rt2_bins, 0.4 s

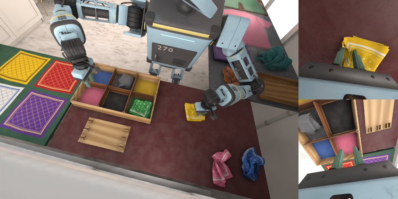R 419 -390 213, 1 1 -100, 100 -1 1, 30. L 337 274 18, -4 16 -99, 23 -96 -16, 27. Base. Camera 785 -43 793, -51 -4 -86, -22 97 9

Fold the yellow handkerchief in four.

0 128 128 128 128 128 128 186 129 124 128 139 131 128 214 128 128 128
